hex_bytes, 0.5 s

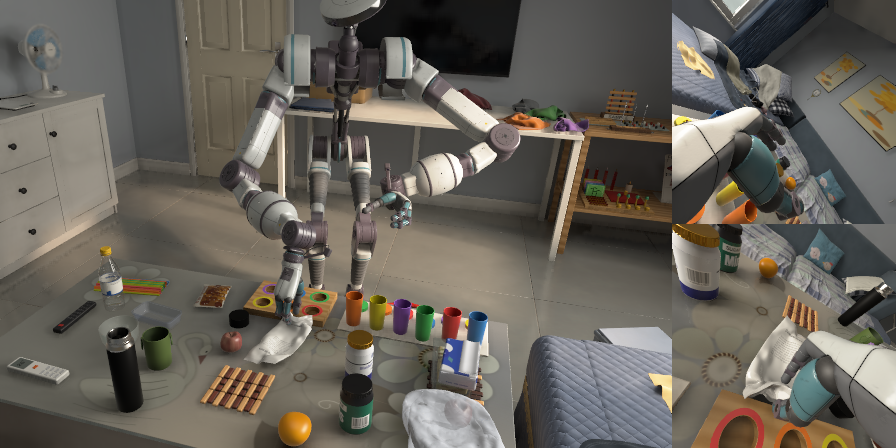R -111 921 1350, 5 99 12, -42 13 -90, 17, tips 21 32 153, 23 83 155, 9 54 93. L 161 638 1501, -66 8 -74, -75 0 67, 90, tips 22 -3 153, 30 -113 155, 6 -113 154. Camera 967, 1 41 91, 100 -3 0

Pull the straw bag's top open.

800800800800800800F3880784580180D79E8028008008008008008008008008003DE800800800800800800800800800
